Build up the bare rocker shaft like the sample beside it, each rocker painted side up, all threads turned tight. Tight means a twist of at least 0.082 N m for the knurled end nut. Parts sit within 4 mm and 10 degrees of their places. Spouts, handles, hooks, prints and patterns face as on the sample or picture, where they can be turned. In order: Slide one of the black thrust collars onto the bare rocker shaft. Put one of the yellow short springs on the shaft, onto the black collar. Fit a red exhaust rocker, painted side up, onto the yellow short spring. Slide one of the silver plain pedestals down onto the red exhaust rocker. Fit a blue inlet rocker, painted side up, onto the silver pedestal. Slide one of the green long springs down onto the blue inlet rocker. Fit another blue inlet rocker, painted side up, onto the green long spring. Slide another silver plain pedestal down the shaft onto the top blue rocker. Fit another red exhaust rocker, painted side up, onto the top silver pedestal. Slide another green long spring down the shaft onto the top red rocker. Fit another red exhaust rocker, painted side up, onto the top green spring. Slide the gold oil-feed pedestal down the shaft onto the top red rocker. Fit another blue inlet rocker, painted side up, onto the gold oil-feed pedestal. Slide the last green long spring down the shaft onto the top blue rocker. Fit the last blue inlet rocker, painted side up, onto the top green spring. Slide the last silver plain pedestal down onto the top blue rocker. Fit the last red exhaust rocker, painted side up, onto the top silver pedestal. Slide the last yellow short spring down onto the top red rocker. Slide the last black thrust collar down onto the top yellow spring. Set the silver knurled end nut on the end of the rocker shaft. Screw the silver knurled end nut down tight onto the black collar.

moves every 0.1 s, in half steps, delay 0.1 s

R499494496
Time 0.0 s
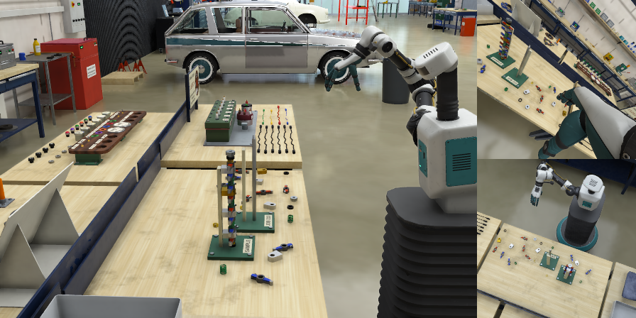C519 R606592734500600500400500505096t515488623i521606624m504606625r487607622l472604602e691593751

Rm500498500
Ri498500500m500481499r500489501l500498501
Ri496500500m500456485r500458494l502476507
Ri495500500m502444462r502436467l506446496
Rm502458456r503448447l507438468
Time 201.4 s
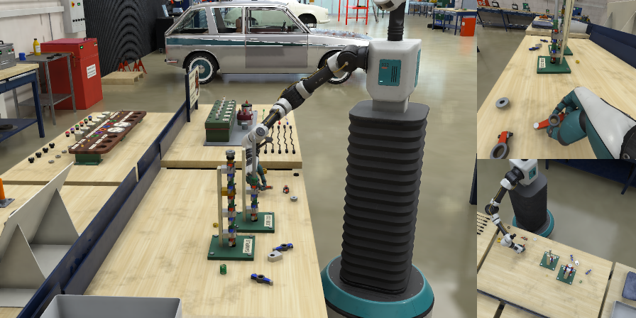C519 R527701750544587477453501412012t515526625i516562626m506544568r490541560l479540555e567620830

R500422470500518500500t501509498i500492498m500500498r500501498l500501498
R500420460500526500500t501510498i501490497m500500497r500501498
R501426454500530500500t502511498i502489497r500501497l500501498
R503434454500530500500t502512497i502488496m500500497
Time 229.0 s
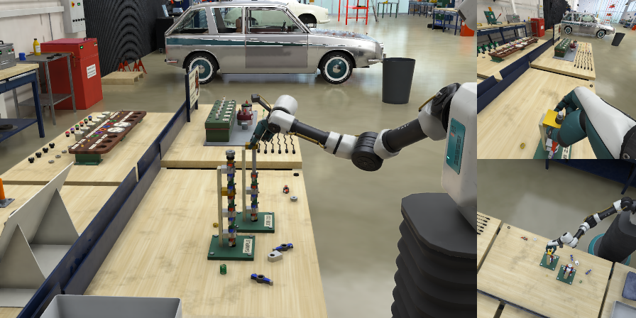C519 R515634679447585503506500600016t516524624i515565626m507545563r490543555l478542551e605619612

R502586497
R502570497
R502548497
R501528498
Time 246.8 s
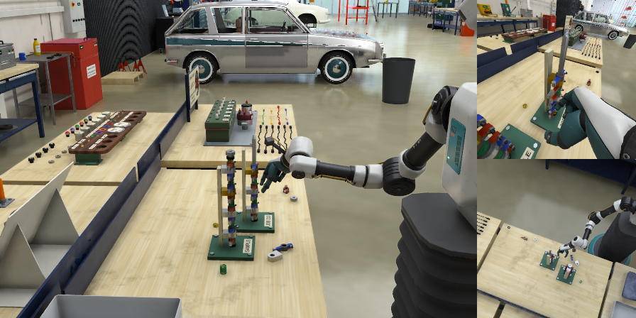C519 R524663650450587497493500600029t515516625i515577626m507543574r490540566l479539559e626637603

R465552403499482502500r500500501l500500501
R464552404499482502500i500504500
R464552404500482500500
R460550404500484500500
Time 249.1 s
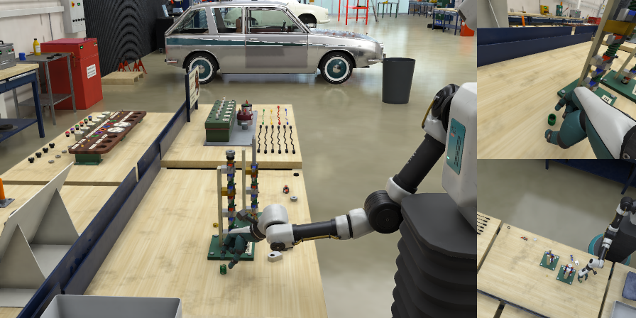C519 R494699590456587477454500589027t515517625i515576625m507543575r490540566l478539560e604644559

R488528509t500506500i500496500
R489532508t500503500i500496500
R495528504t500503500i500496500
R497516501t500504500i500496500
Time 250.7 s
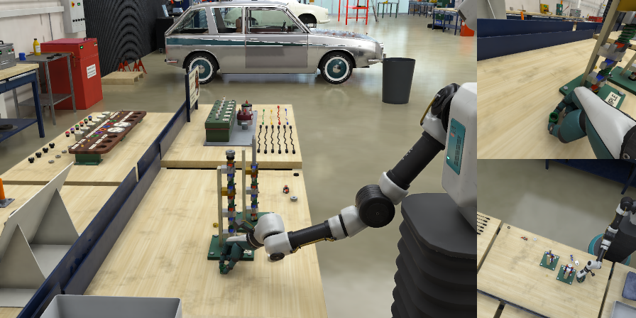C519 R491707592456587477455500589007t515531624i515563625m507543572r490540563l479539557e598641561

R503474499m500500497r500501498l500501498
R503452502
R509436508502502501500
R523416520502506501500
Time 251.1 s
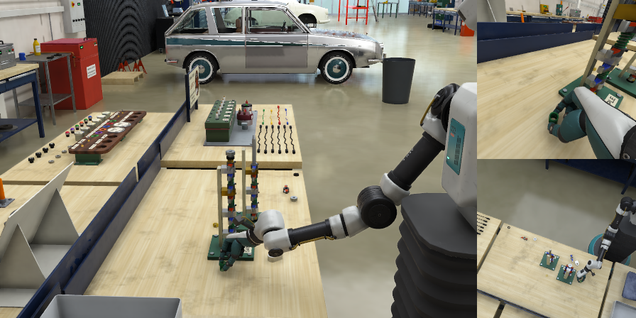C519 R492703592456587477455500589007t515532624i516563626m507544568r490541561l479540555e600642561

R538406535500508500500
R549402551500510500500
R554404560500512500500
R554410567500514500500
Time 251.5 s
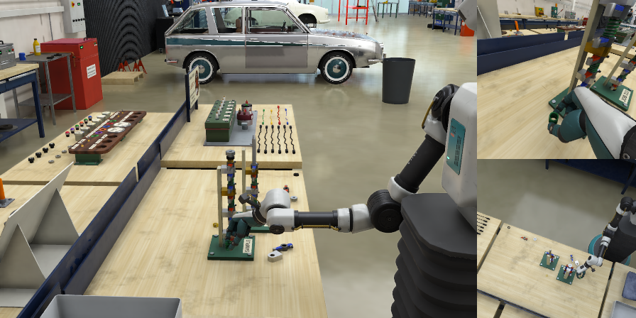C519 R497687598454586480459499591007t515532624i516563626m507544568r490541561l479540555e608646564

R551410572500516500500
R545412578500516500500
R540412580500514500500
R535414584501514498500
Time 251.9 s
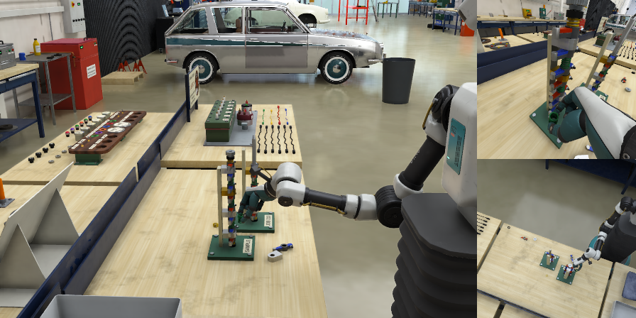C519 R507670612452586484468499595007t515532624i516563626m507544568r490541561l479540555e614646575

R534414586501514498500
R532412587500516500500
R532414587500514500500
R530416586500514500500
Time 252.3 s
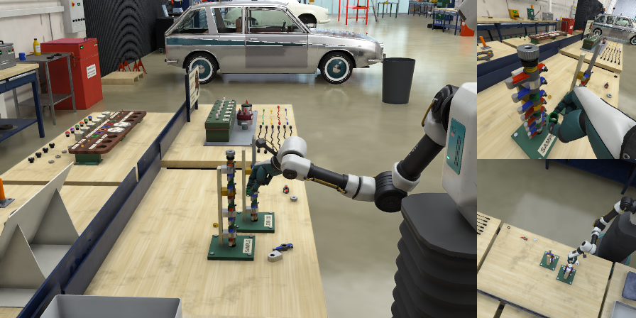C519 R514654629451587489477500597007t515532624i516563626m507544568r490541561l479540555e617641591

R529416587500514500500
R526416588500516500500
R525416590501516498500
R523420589501514498500
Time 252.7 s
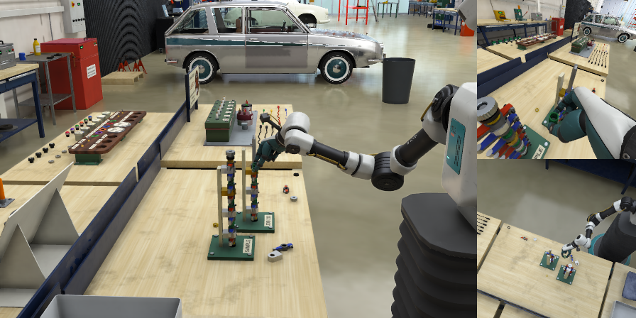C519 R519639647450586493487500599007t515532624i516563626m507544568r490541561l479540555e619631608

R521422585500514500500
R518430579502512501500
R515442568502510501500
R510454556500508500500
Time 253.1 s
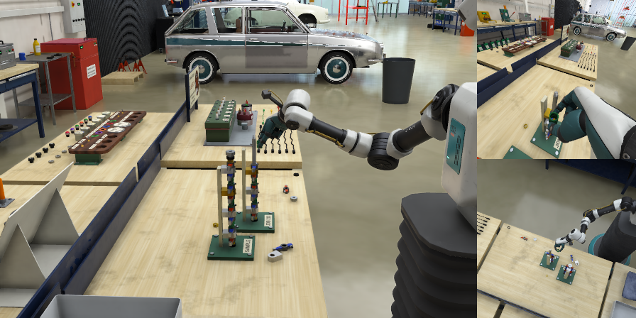C519 R523624664450587498496500600007t515532624i516563626m507544568r490541561l479540555e618619619

R505462544500508500500
R502474529
R502482517
hold
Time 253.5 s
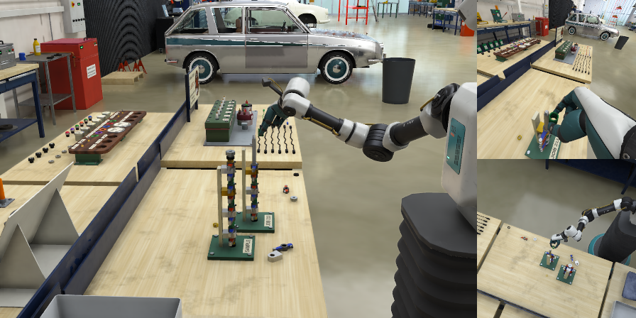C519 R524617674450587500501500600007t515532624i516563626m507544568r490541561l479540555e615613621

hold
hold
hold
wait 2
R494496503
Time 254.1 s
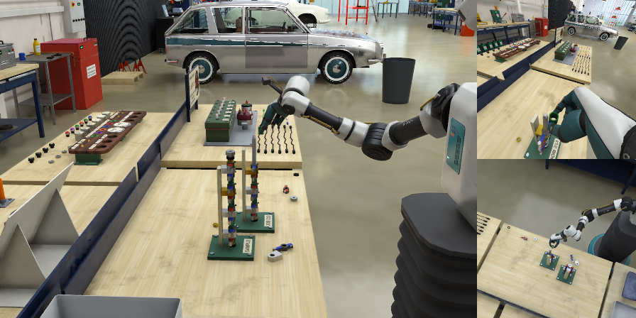C519 R524617675450587501501500600007t515532624i516563626m507544568r490541561l479540555e615613621

R483496509
R474498510
R472500509
R478502506
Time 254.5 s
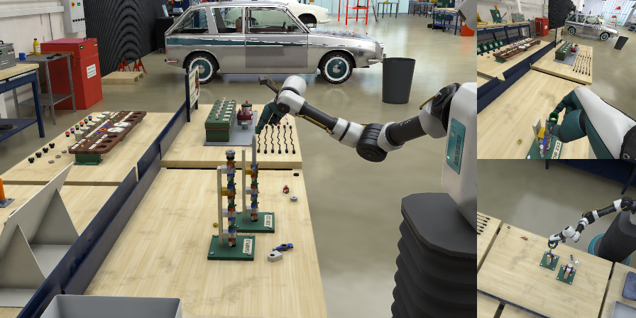C519 R520617677450587501501500600007t515532624i516563626m507544568r490541561l479540555e610613619

R488504505
R497510501
R503514499
R504518497
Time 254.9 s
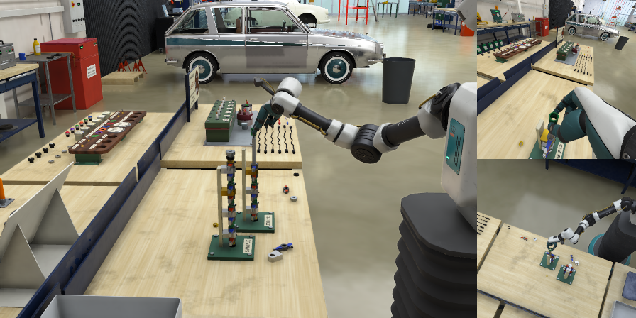C519 R518619678450587501501500600007t515532624i516563626m507544568r490541561l479540555e606613617

R502518497
R502520497
R502526497
R502540497
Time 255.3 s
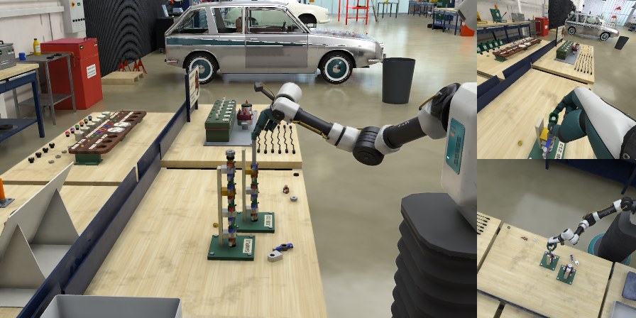C519 R518623678450587501501500600007t515532624i516563626m507544568r490541561l479540555e607615616

R502554497
R502566497
R503572499
R503566499
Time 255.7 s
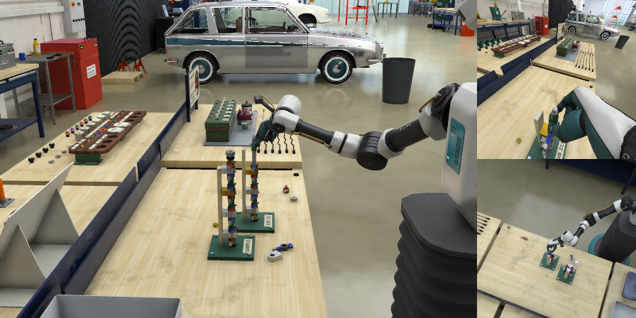C519 R518635678450587501501500600007t515532624i516563626m507544568r490541561l479540555e609618615

R502556497
R502538497
R502524497
R503508499
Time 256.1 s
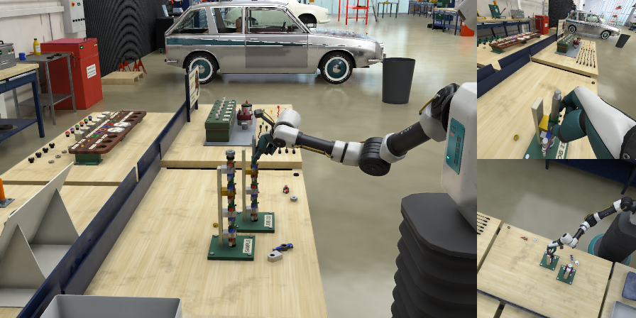C519 R518646678450587501501500600007t515532624i516563626m507544568r490541561l479540555e611622612

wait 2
R502496497
hold
Rt501503499i500498499
Rt499500500i500499500
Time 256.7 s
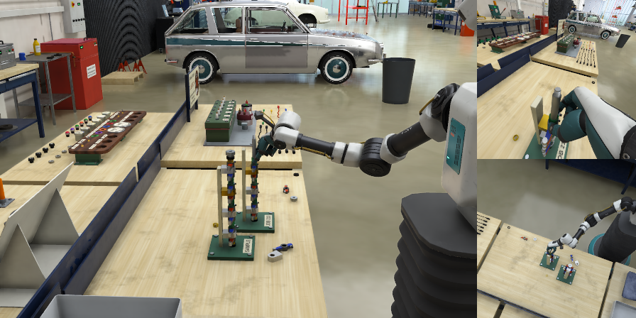C519 R518647678450587501501500600007t515532624i516563626m507544568r490541561l479540555e611623612

Rt500498500i500502500
Rt500496500i500504500
Rt500489500i500511500m500500502r500500501l500500501
Rt500484500i500515500r500500502l500499502
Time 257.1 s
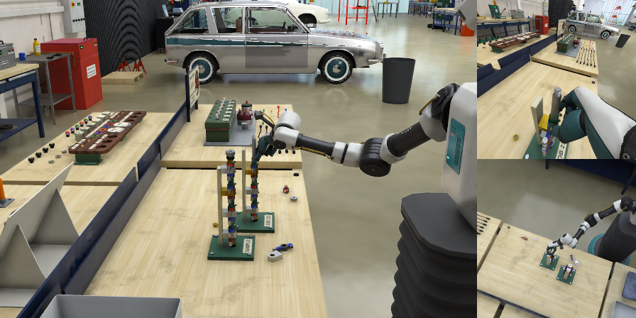C519 R518647678450587501501500600010t515530625i516565626m507544568r490541561l479540555e611623612

Rt500488500i500511500m500501503r500500503l500498503
Rm499500504r500500503
Rl500500502
Rm500500503r500500502
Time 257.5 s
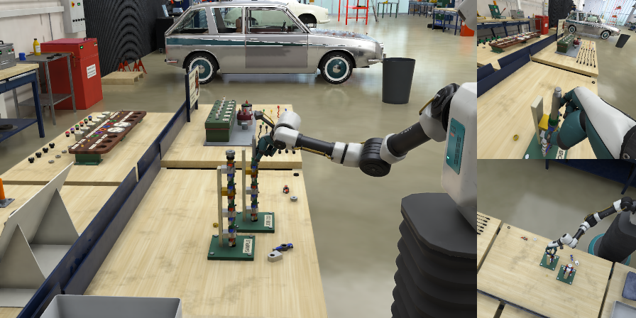C519 R518647678450587501501500600031t515516625i515579626m507544571r490541564l479538558e611623612

Rl500500501
Rm500500501
R505494498l501500501
R514488499
R529484498
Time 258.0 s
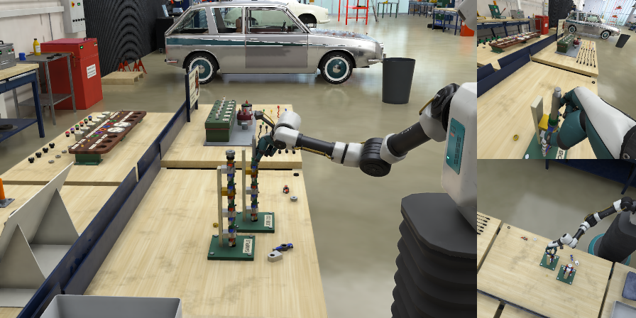C519 R518646678450587501501500600031t515515625i515579626m506544574r490541565l479539559e611623612

R548480497
R557490488500502500500
R559506476
R550532457500504500500
